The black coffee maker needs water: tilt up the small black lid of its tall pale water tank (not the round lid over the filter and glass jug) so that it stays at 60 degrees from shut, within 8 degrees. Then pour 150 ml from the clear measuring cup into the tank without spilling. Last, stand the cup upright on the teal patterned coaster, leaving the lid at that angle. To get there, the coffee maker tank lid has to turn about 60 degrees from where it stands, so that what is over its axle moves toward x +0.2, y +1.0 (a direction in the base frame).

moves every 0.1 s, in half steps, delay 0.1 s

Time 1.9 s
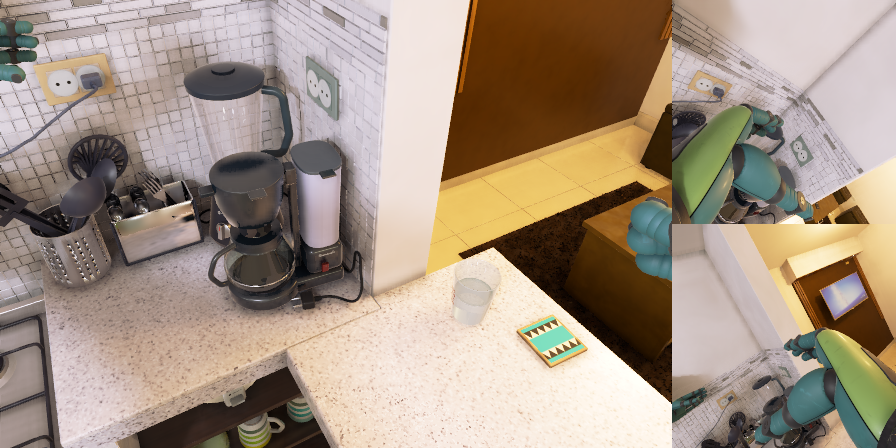C539 R529541279426517565555459573096t515488623i521606624m504606625r487607622l472604602e557626209 L420552381592515535535502406096t515512623i521394624m504394625r487393622l472396602e326608335

hold
L510502503
L523506508502498501500
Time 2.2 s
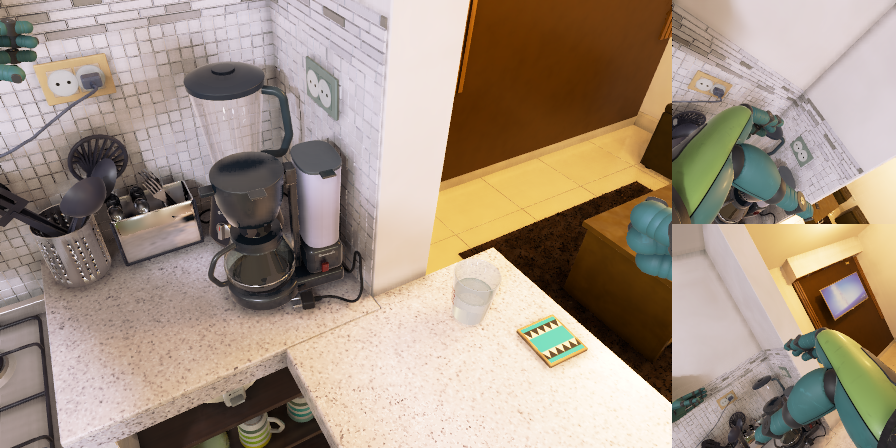C539 R528541279426517565555459573096t515488623i521606624m504606625r487607622l472604602e557626209 L420552381592515535535502406096t515512623i521394624m504394625r487393622l472396602e326608335

L543512513506496501500
L560516518508496502500
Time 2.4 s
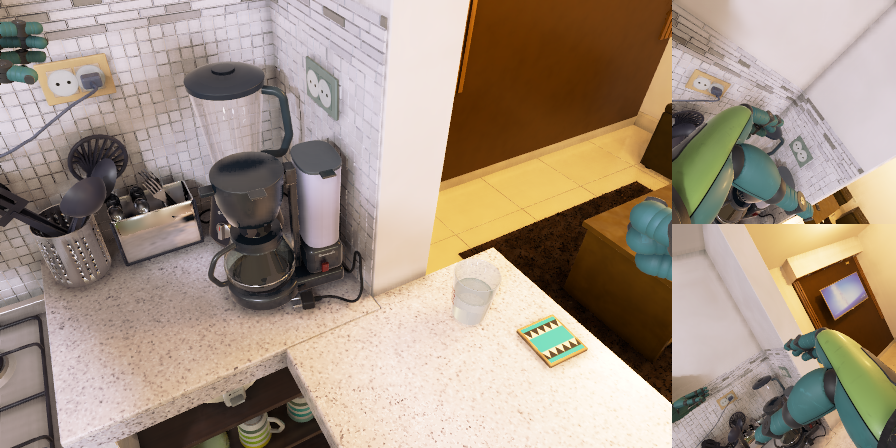C539 R529541279426517565555459573096t515488623i521606624m504606625r487607622l472604602e557626209 L424553383592515536536503407096t515512623i521394624m504394625r487393622l472396602e327606336

L577522522508496502500
L589528524508494502500
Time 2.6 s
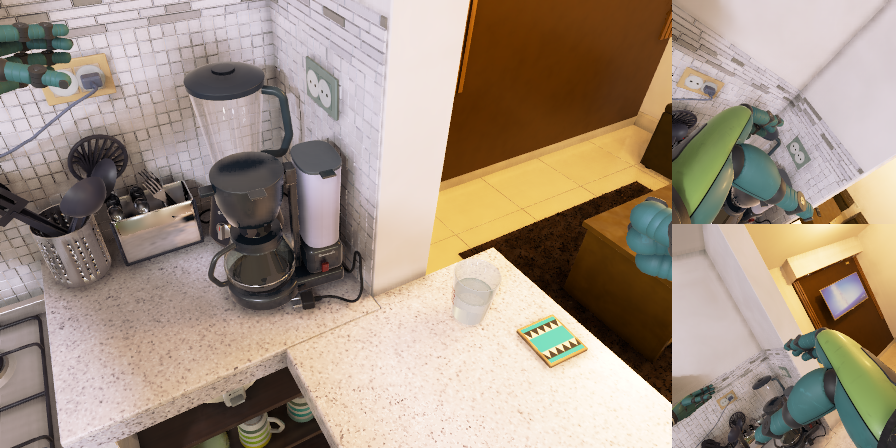C539 R528541279426517565555459573096t515488623i521606624m504606625r487607622l472604602e557626209 L431555385591515538537506407096t515512623i521394624m504394625r487393622l472396602e329604340

L585526522507494499500
L572524517507496499500
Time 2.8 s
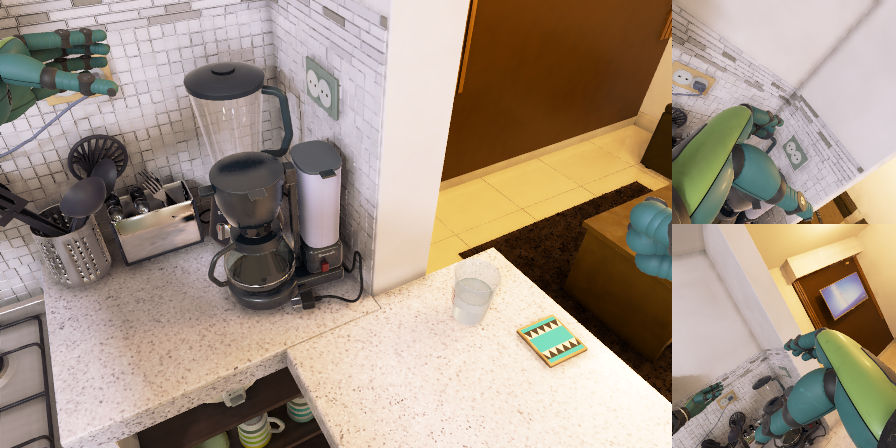C539 R529541279426517565555459573096t515488623i521606624m504606625r487607622l472604602e557626209 L441558387590514540539509409096t515512623i521394624m504394625r487393622l472396602e335602348

L561522516504496500500e592542591
L563524517503496499500e629578606
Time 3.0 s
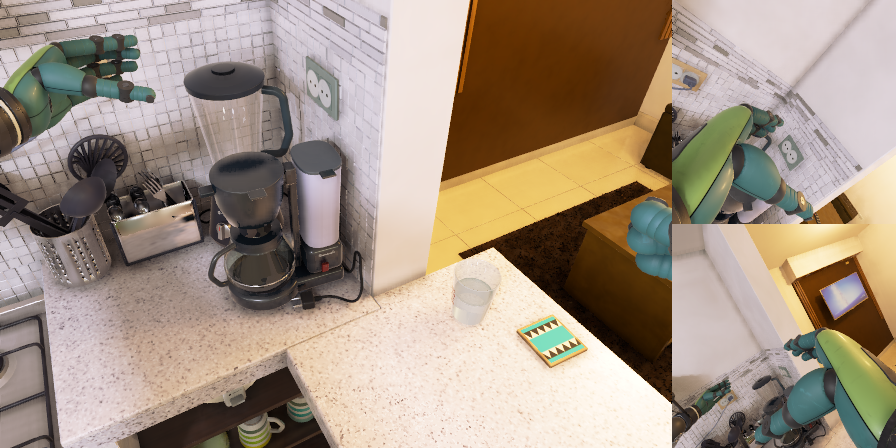C539 R528541279426517565555459573096t515488623i521606624m504606625r487607622l472604602e557626209 L448560389590513542541512409096t515512623i521394624m504394625r487393622l472396602e343603357

L576532519502494496500e648586596
L584536517502494496500e638570568
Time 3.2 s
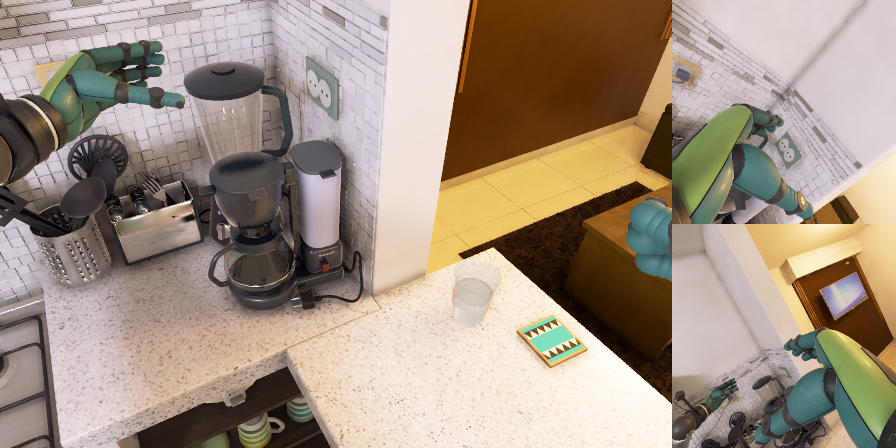C539 R529541280426517565555459573096t515488623i521606624m504606625r487607622l472604602e557626209 L455563392589512543542512410096t515512623i521394624m504394625r487393622l472396602e356611369

L590542513500494496500e624554544
L591548512498494495500
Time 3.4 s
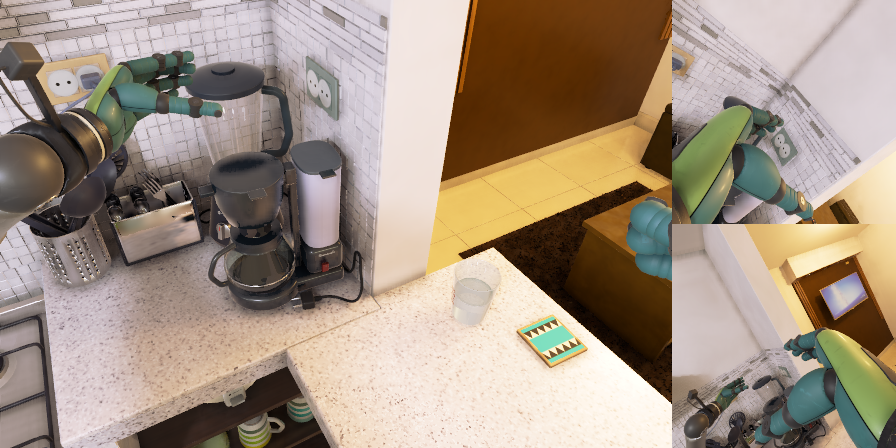C539 R529541279426517565555459573096t515488623i521606624m504606625r487607622l472604602e557626209 L465567393588511546544512411096t515512623i521394624m504394625r487393622l472396602e372619377

L588554508495494493500e606550517
L584558503489496487500
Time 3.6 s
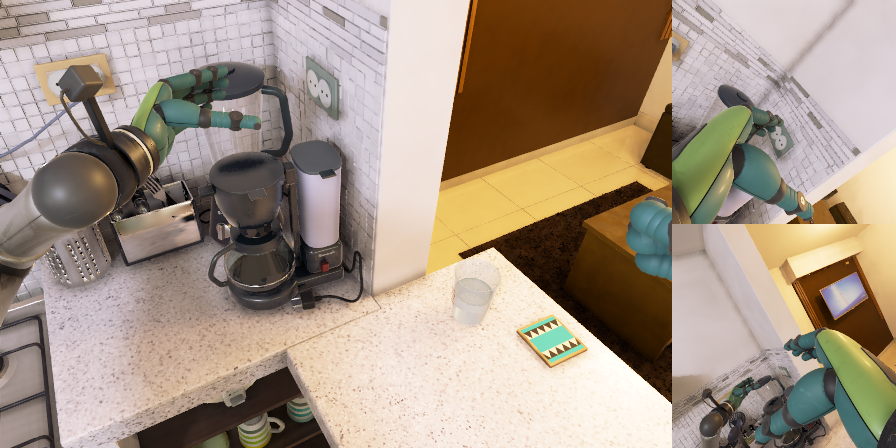C539 R529541280426517565555459573096t515488623i521606624m504606625r487607622l472604602e557626209 L475573395588509547547509412096t515512623i521394624m504394625r487393622l472396602e384624380

L579566496484496483500
L572572492480496483500
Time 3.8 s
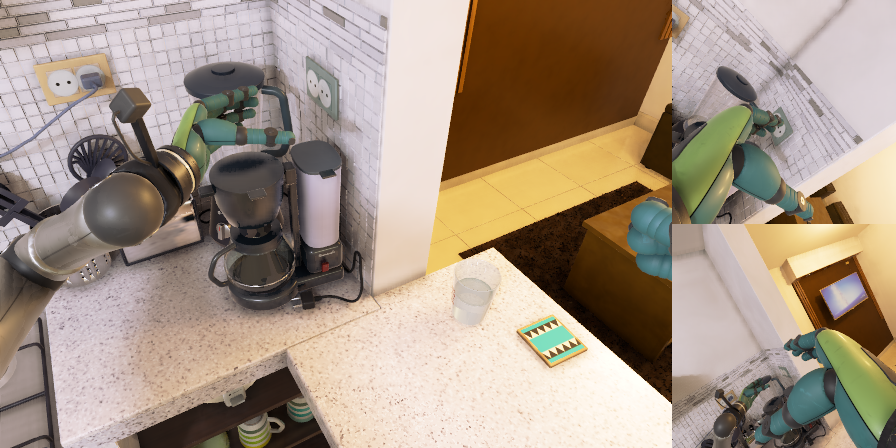C539 R529541279426517565555459573096t515488623i521606624m504606625r487607622l472604602e557626209 L484580395587507548548502412096t515512623i521394624m504394625r487393622l472396602e394630381

L563574492476496481500e562548490
L556576493473496479500e551550484
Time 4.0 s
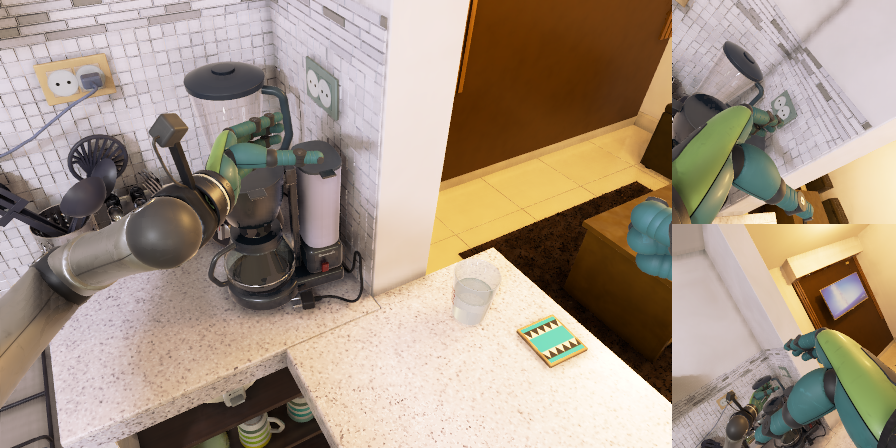C539 R529541279426517565555459573096t515488623i521606624m504606625r487607622l472604602e557626209 L491588394587505549549492413096t515512623i521394624m504394625r487393622l472396602e403635381

L547578500473496479500e551568472
L542582511472496481500e556594457
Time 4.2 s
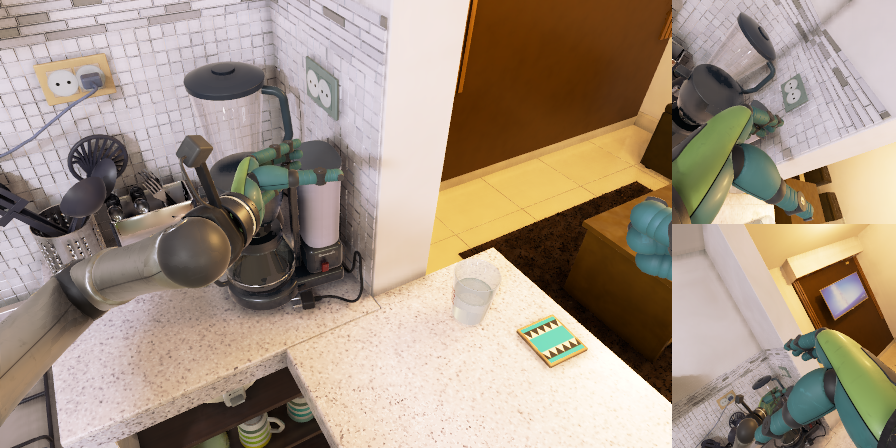C539 R528541279426517565555459573096t515488623i521606624m504606625r487607622l472604602e557626209 L497596393586503550549478416096t515512623i521394624m504394625r487393622l472396602e409641379

L533580524471492482500e555604443
L525580534473490483500e550598434
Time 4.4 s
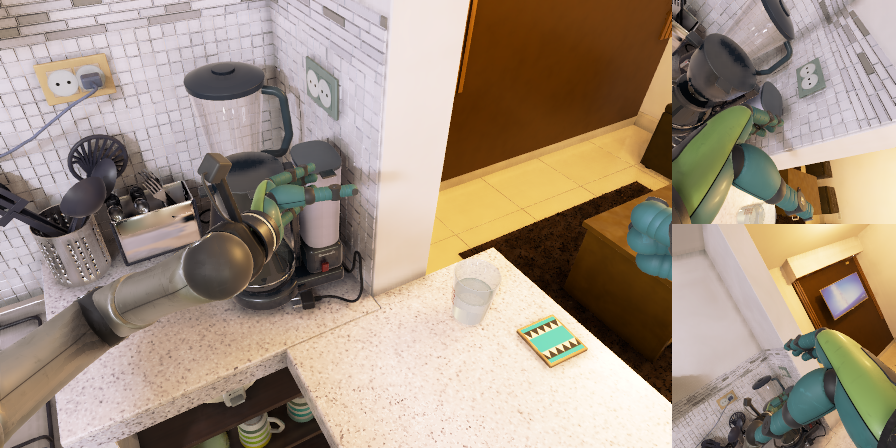C539 R529541279426517565555459573096t515488623i521606624m504606625r487607622l472604602e557626209 L501605395586502551549466420096t515512623i521394624m504394625r487393622l472396602e415651374

L514570539475490487500e537580438
L505556541480492492500e531560446
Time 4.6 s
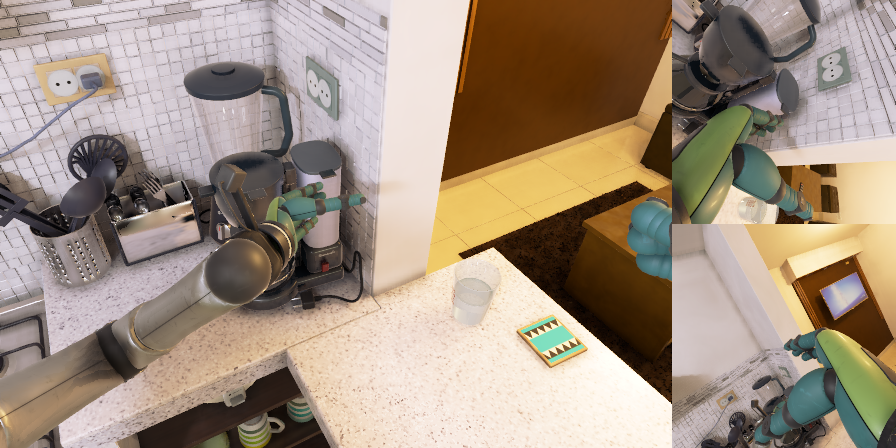C539 R529541279426517565555459573096t515488623i521606624m504606625r487607622l472604602e557626209 L504614399584502554549455426096t515512623i521394624m504394625r487393622l472396602e420662367

L500538534485494494500e528542456
L498524521493494496500e521528468
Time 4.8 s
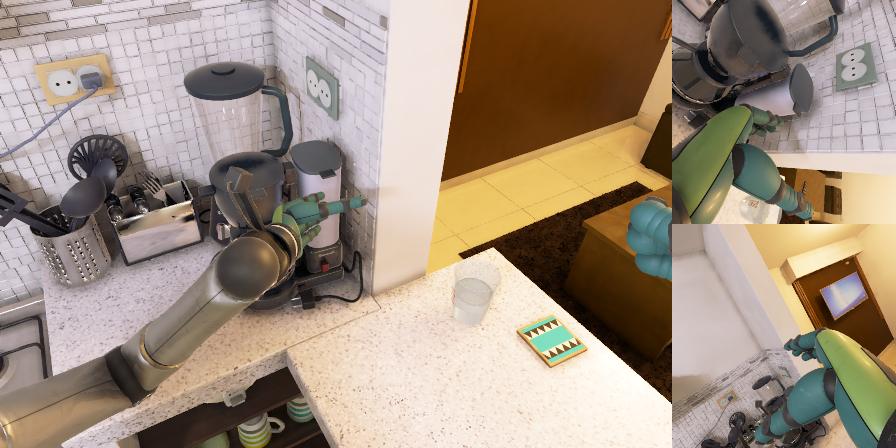C539 R529541279426517565555459573096t515488623i521606624m504606625r487607622l472604602e557626209 L504619404583504556550448431096t515512623i521394624m504394625r487393622l472396602e424669361

L500510509496496498500e511514483
hold
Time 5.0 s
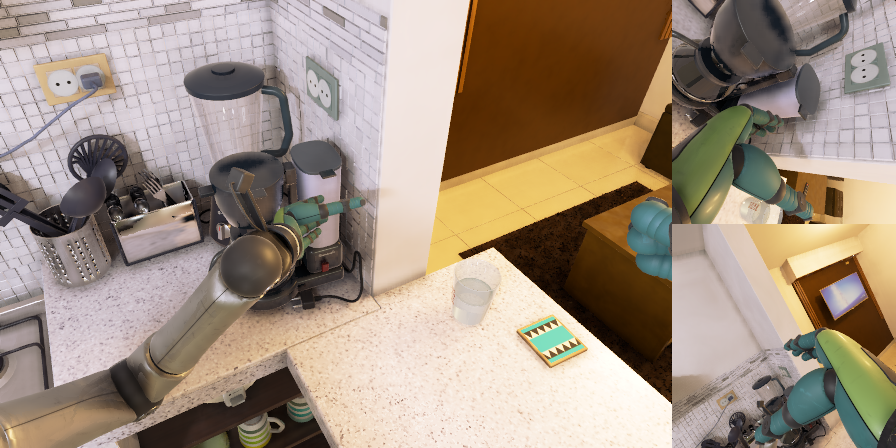C539 R529541279426517565555459573096t515488623i521606624m504606625r487607622l472604602e557626209 L503621406581504558551446433096t515512623i521394624m504394625r487393622l472396602e426672357

L500500500
hold
L501500503
L504500513
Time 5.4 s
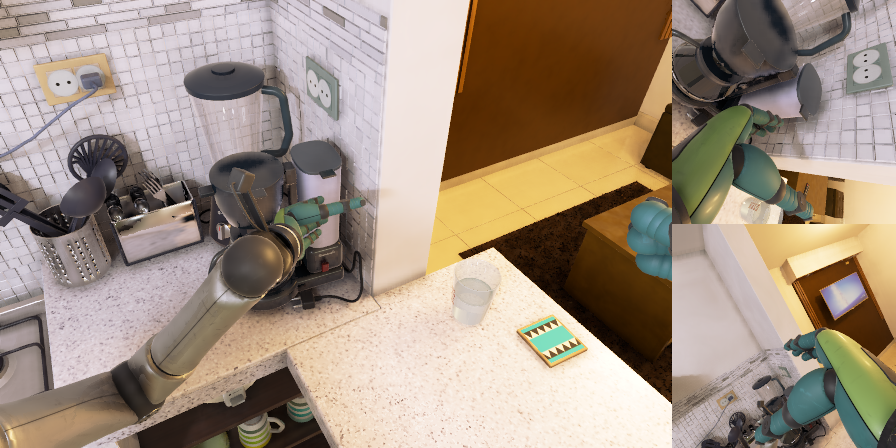C539 R529541279426517565555459573096t515488623i521606624m504606625r487607622l472604602e557626209 L504621406581505558551446433096t515512623i521394624m504394625r487393622l472396602e427672357

L508502527
L512504538
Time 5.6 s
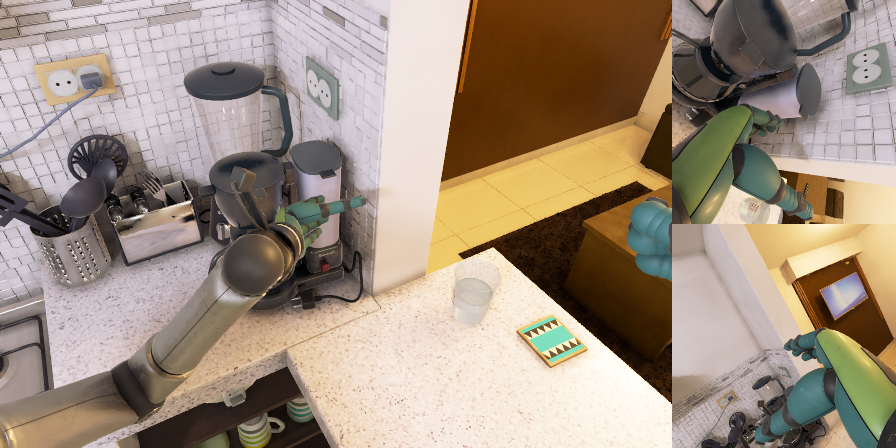C539 R529541279426517565555459573096t515488623i521606624m504606625r487607622l472604602e557626209 L504621407581505558551446433096t515512623i521394624m504394625r487393622l472396602e427672357

L513502543
L512496542
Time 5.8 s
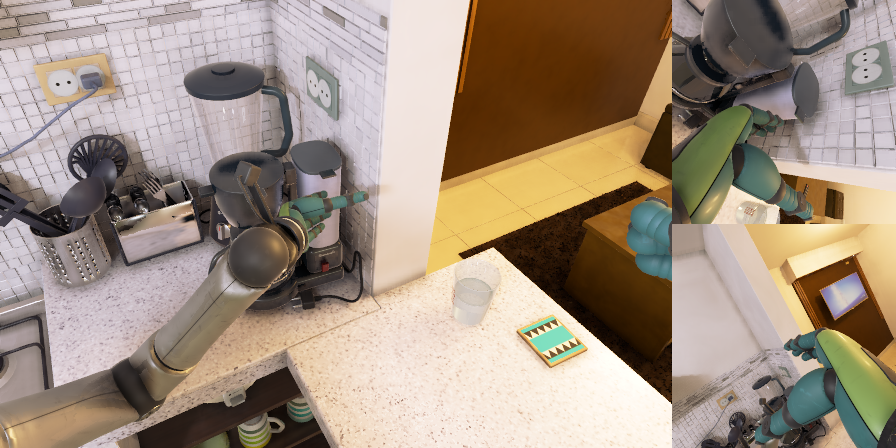C539 R529541279426517565555459573096t515488623i521606624m504606625r487607622l472604602e557626209 L505622411581505558551446433096t515512623i521394624m504394625r487393622l472396602e427672358

L509488534
L504478518e509480514
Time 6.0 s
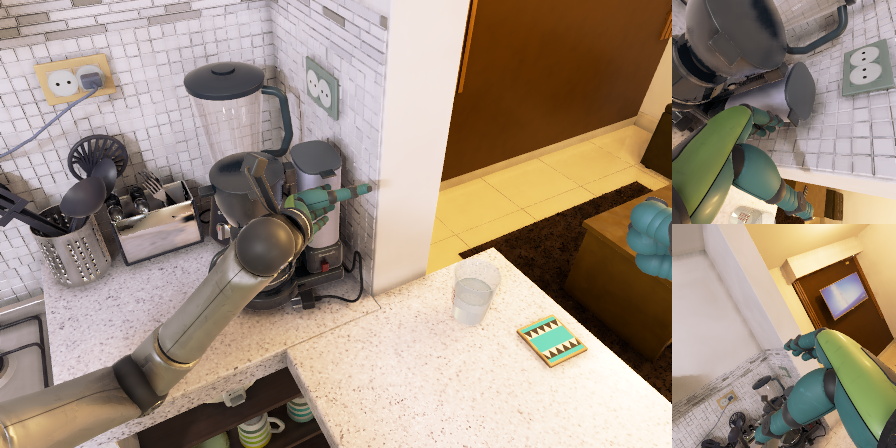C539 R529541279426517565555459573096t515488623i521606624m504606625r487607622l472604602e557626209 L507622416581505558551446433096t515512623i521394624m504394625r487393622l472396602e428670358

L500468509e510476515
L498456508e516472517
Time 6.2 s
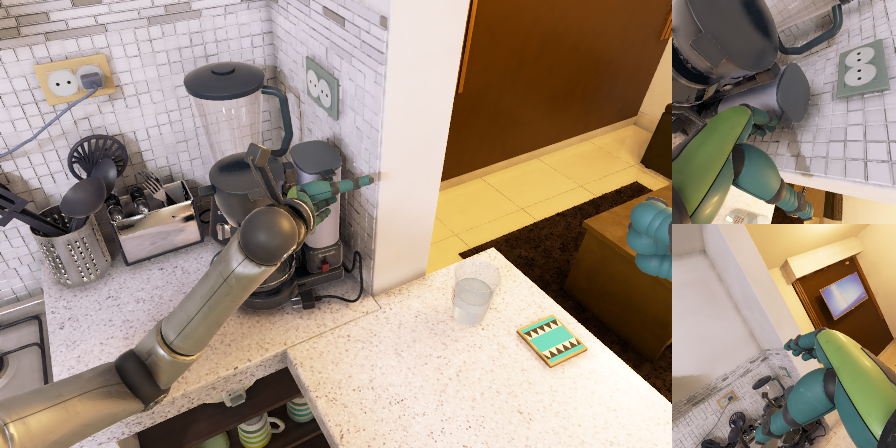C539 R529541279426517565555459573096t515488623i521606624m504606625r487607622l472604602e557626209 L507619418581505558551446433096t515512623i521394624m504394625r487393622l472396602e429668360

L494446511e519466519
L493444514e518464518
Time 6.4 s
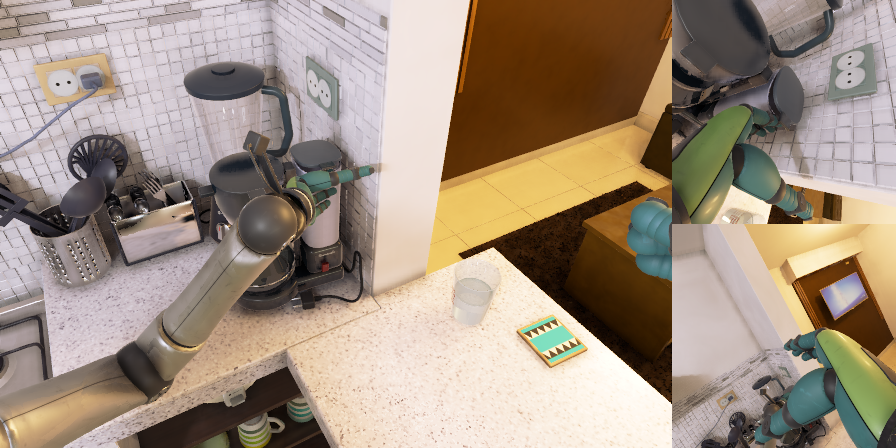C539 R529541279426517565555459573096t515488623i521606624m504606625r487607622l472604602e557626209 L507616419581505558551446433096t515512623i520395624m504394625r487393622l472396602e431665362

L492444520e515462519
L489448526e510464519
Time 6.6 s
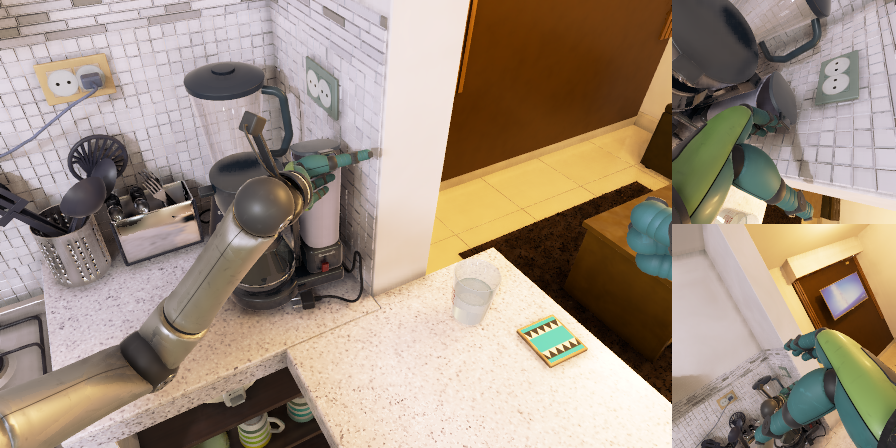C539 R529541279426517565555459573096t515488623i521606624m504606625r487607622l472604602e557626209 L506608421581505558551446433096t515512623i521394624m504394625r487393622l472396602e433661364

L487452529i501500500e506464519
L486458531
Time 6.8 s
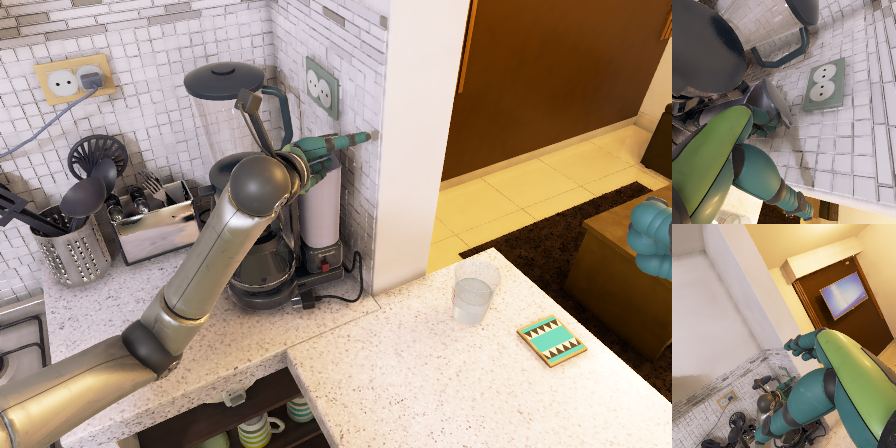C539 R529541279426517565555459573096t515488623i521606624m504606625r487607622l472604602e557626209 L505603424581505558551446433096t515512623i521394624m504394625r487393622l472396602e434657366

L486466531
L489476526
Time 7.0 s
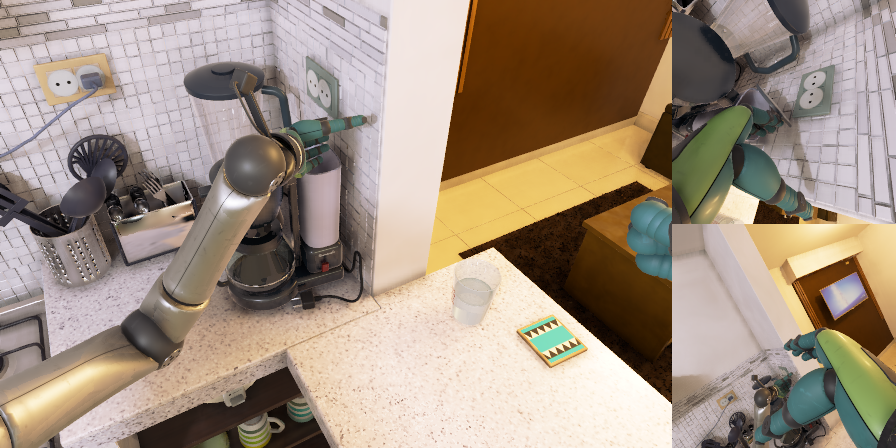C539 R529541279426517565555459573096t515488623i521606624m504606625r487607622l472604602e557626209 L504598427581505558551446433096t515512623i521394624m504394625r487393622l472396602e434653368

L492486516
L496494507
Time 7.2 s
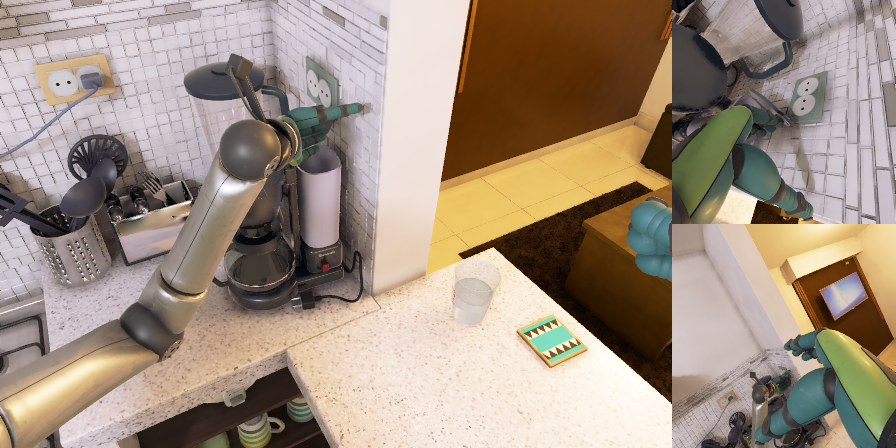C539 R529541279426517565555459573096t515488623i521606624m504606625r487607622l472604602e557626209 L503595430581505558551446433096t515512623i521394624m504394625r487393622l472396602e435651369

hold
hold
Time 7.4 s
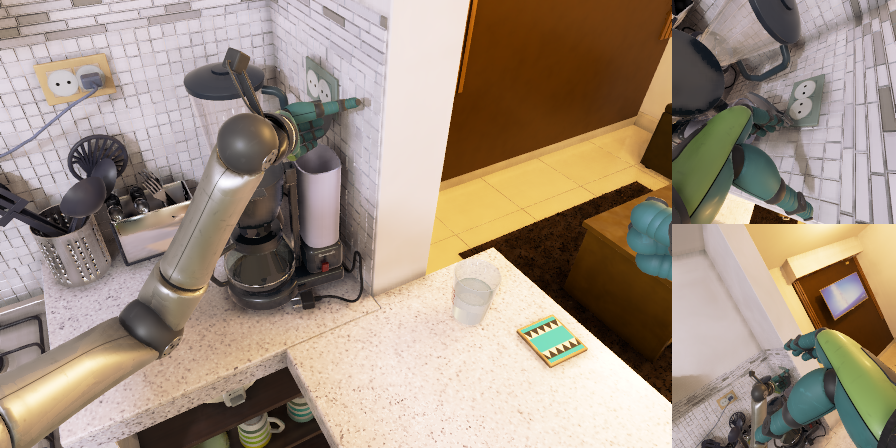C539 R529541279426517565555459573096t515488623i521606624m504606625r487607622l472604602e557626209 L502594431581505558551446433096t515512623i521394624m504394625r487393622l472396602e434650369

L501506485
L503514468502500501500
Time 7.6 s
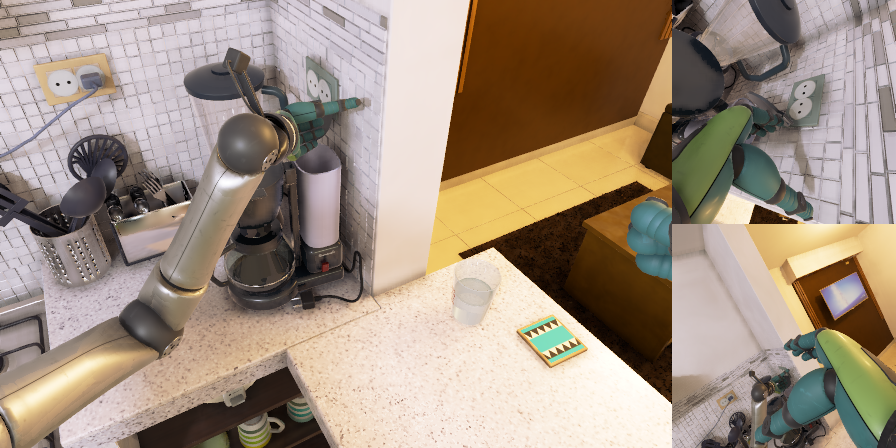C539 R529541279426517565555459573096t515488623i521606624m504606625r487607622l472604602e557626209 L502594431581505558551446433096t515512623i522394624m504394625r487393622l472396602e435650369

L512526452502500505500i499500500
L521540439503502508500e499528484
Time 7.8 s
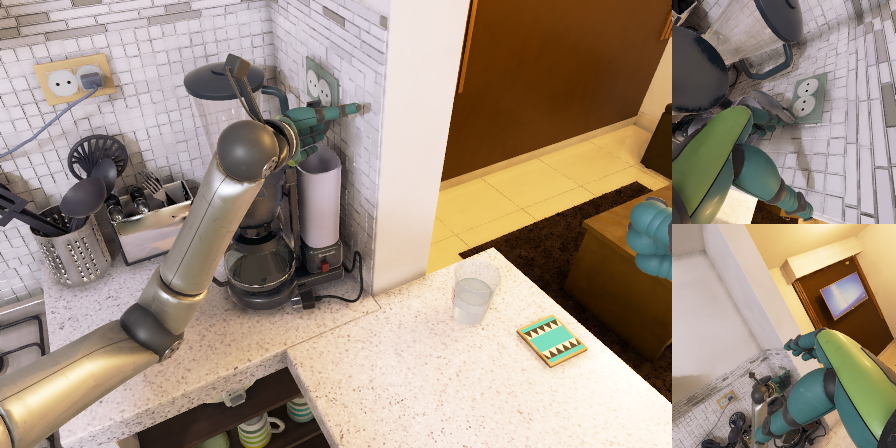C539 R529541279426517565555459573096t515488623i521606624m504606625r487607622l472604602e557626209 L502596427581505558551446433096t515512623i522394624m504394625r487393622l472396602e435652368

L532556435505502512500e497534480
L540566437506502514500e499536477
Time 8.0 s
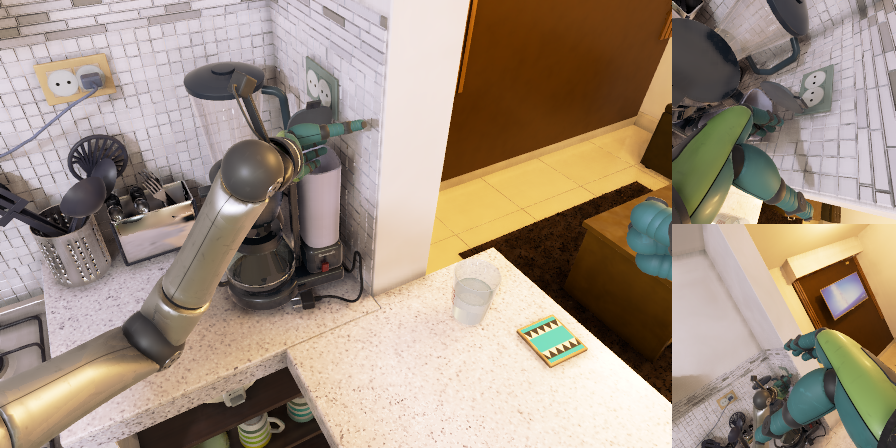C539 R529541279426517565555459573096t515488623i521606624m504606625r487607622l472604602e557626209 L505600421582507558552448432096t515512623i521394624m504394625r487393622l472396602e435655367

L547574441507502517500e501536476
L548576448507504517500e501534476
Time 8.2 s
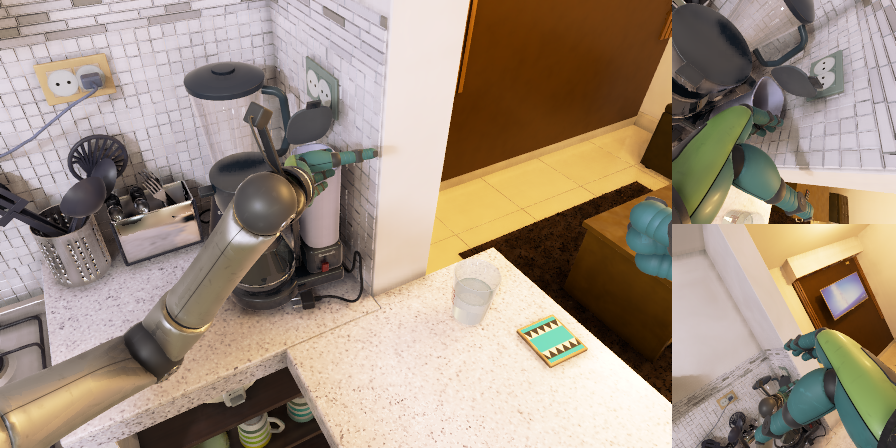C539 R529541279426517565555459573096t515488623i521606624m504606625r487607622l472604602e557626209 L509607414581510557554453431096t515512623i521394624m504394625r487393622l472396602e434660364

L551580454509504518500e501532476
L554582461510504519500e500528478
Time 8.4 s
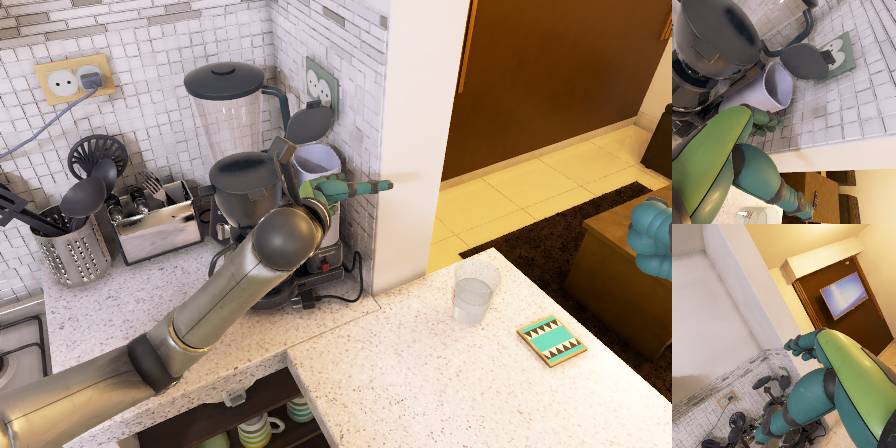C539 R529541279426517565555459573096t515488623i521606624m504606625r487607622l472604602e557626209 L514616408581514557557459429096t515512623i521394624m504394625r487393622l472396602e435663361

L555584468512504520500e502524479
L557584473512504520500e504522480
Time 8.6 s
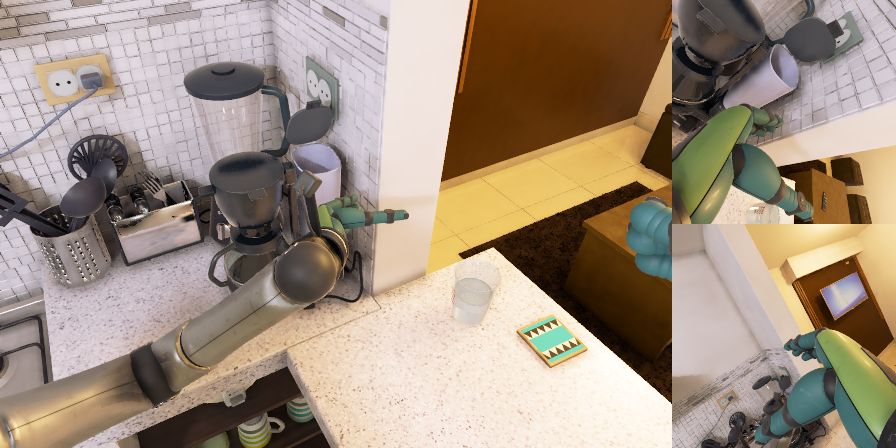C539 R529541279426517565555459573096t515488623i521606624m504606625r487607622l472604602e557626209 L520625403581517556558466426096t515512623i521394624m504394625r487393622l472396602e435666359

L559586481513506518500e506518480
L560586489513506518500e509514482
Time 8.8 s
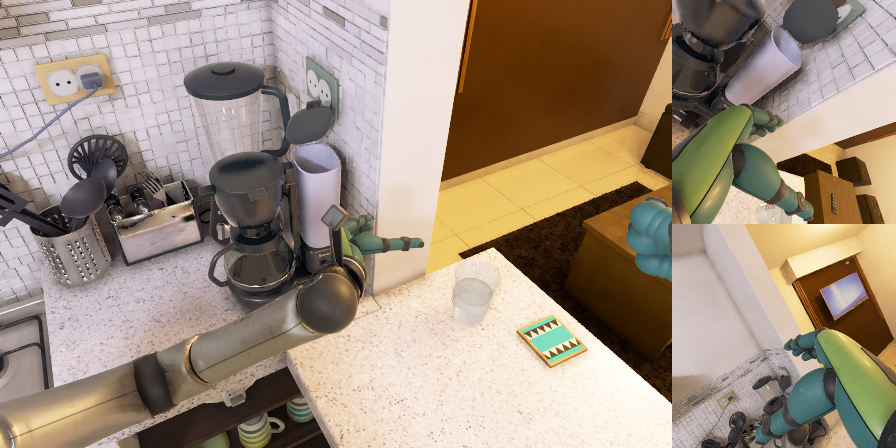C539 R528541279426517565555459573096t515488623i521606624m504606625r487607622l472604602e557626209 L526634400580521556560474424096t515512623i521394624m504394625r487393622l472396602e435669357

L560582493512506520500e516508483
L562580498512508520500e519504485
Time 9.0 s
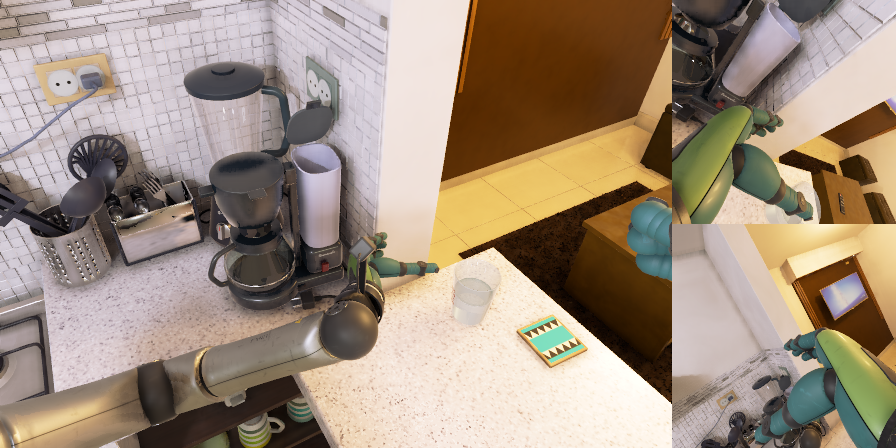C539 R529541279426517565555459573096t515488623i521606624m504606625r487607622l472604602e557626209 L533644399580523555559482422096t515512623i521394624m504394625r487393622l472396602e436670354

L557574503511508517500e520500488
L548560507509506514500
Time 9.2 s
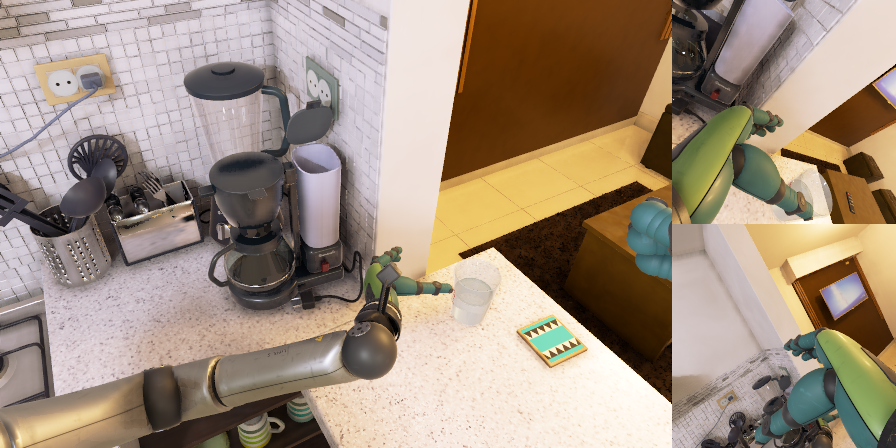C539 R529541279426517565555459573096t515488623i521606624m504606625r487607622l472604602e557626209 L540653399580527554558490419096t515512623i521394624m504394625r487393622l472396602e438671353

L537542508506506510500
L525528504504504509500
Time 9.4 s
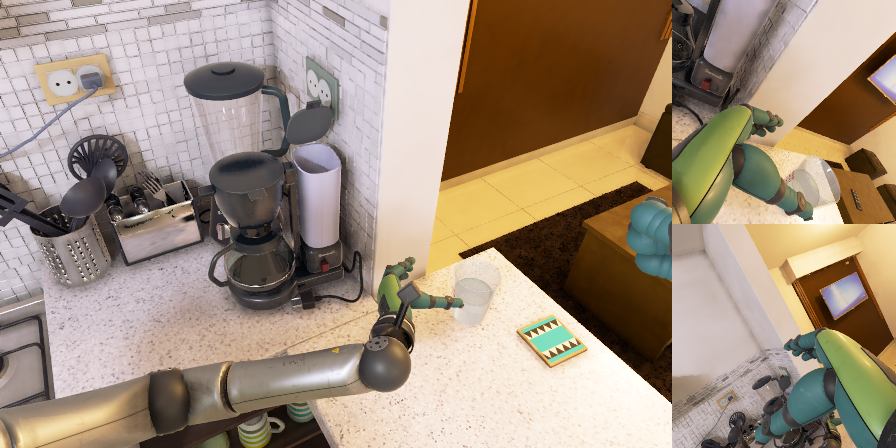C539 R529541279426517565555459573096t515488623i521606624m504606625r487607622l472604602e557626209 L544659399579529554557495418096t515512623i521394624m504394625r487393622l472396602e441671351

L511514501
L502504501
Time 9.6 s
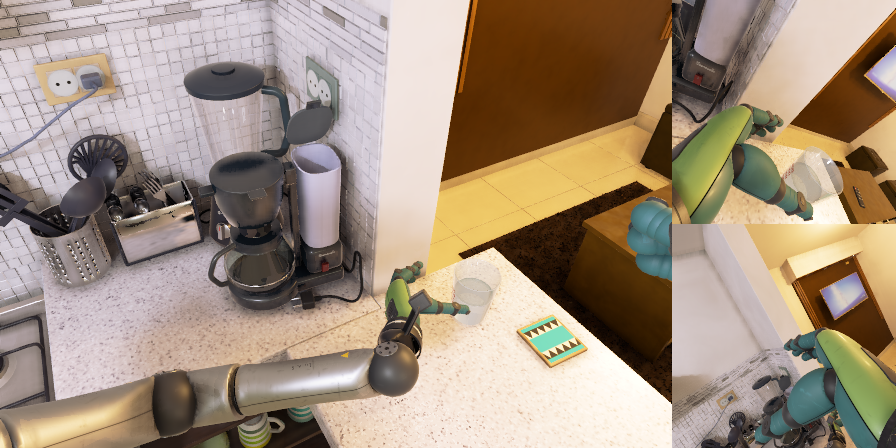C539 R529541279426517565555459573096t515488623i521606624m504606625r487607622l472604602e557626209 L548664400579531553555500417096t515512623i521394624m504394625r487393622l472396602e443670351

hold
hold
L509504505
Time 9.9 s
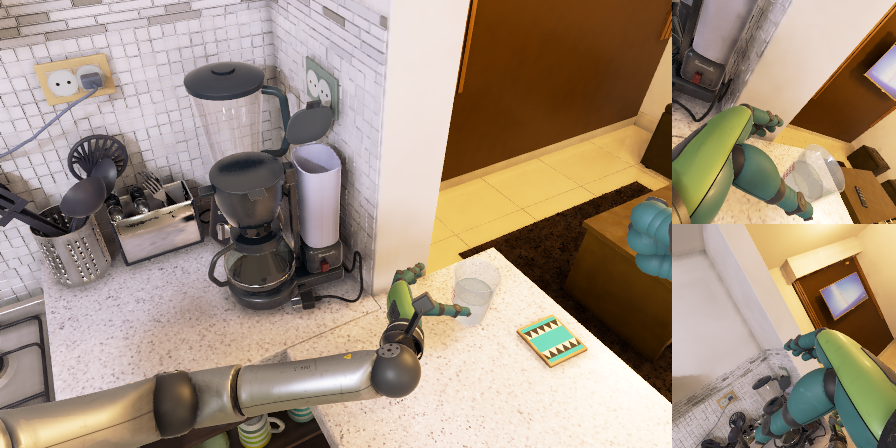C539 R529541279426517565555459573096t515488623i521606624m504606625r487607622l472604602e557626209 L549664400579531553555500417096t515512623i521394624m504394625r487393622l472396602e443670351

L519510512
L531516518
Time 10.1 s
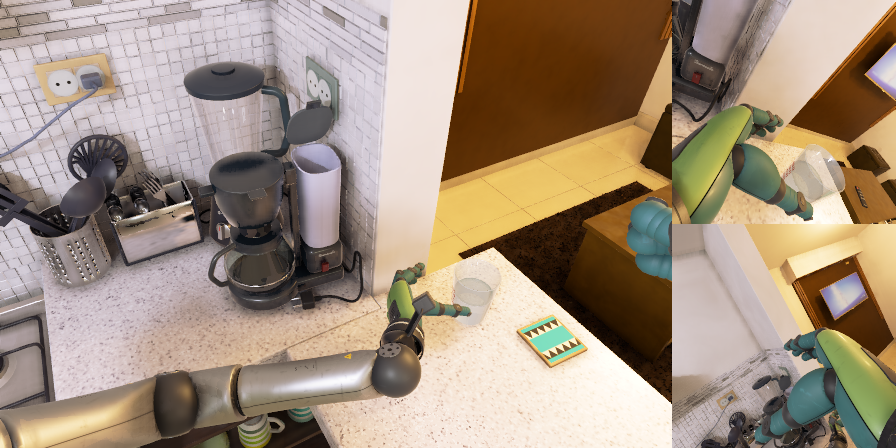C539 R528541279426517565555459573096t515488623i521606624m504606625r487607622l472604602e557626209 L549665401579531553556500417096t515512623i521394624m504394625r487393622l472396602e443670350

L538522527499500502500
L543524529
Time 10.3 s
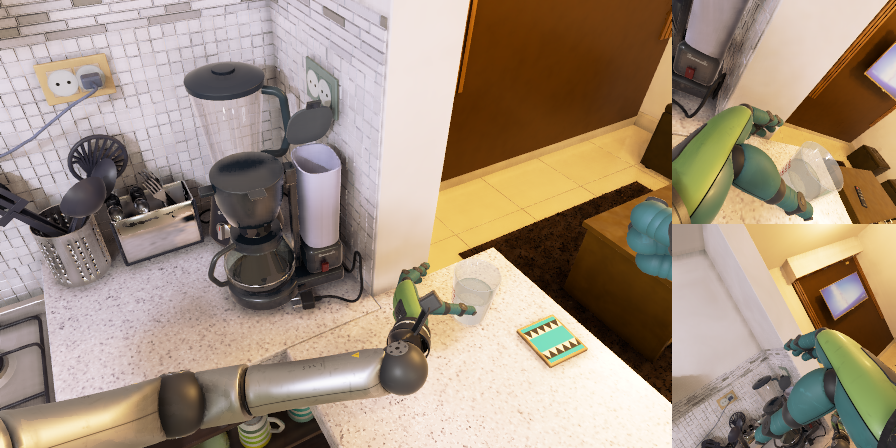C539 R529541279426517565555459573096t515488623i521606624m504606625r487607622l472604602e557626209 L553666403579531553555500417096t515512623i521394624m504394625r487393622l472396602e446669349

L545524530499500502500
L544522528e546464490
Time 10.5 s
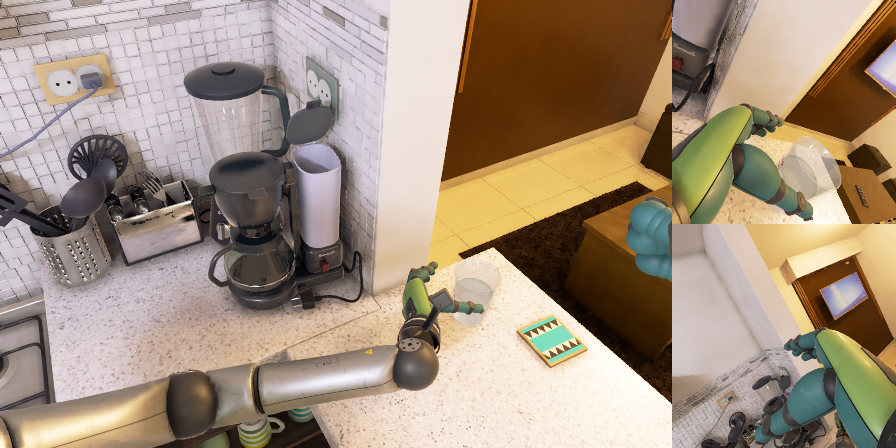C539 R529541279426517565555459573096t515488623i521606624m504606625r487607622l472604602e557626209 L557669406579532553555500417096t515512623i521394624m504394625r487393622l472396602e451666348

L541520526
L529514522
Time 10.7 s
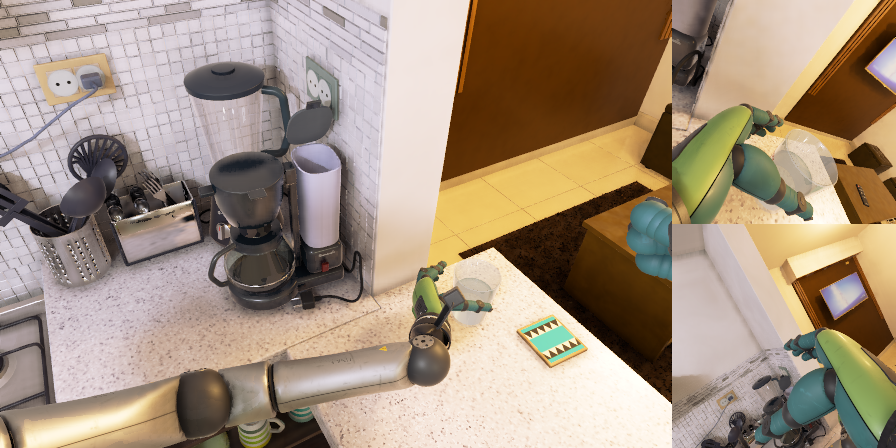C539 R529541279426517565555459573096t515488623i521606624m504606625r487607622l472604602e557626209 L561671408579532552555500417096t515512623i521394624m504394625r487393622l472396602e456663347

L520510513
hold
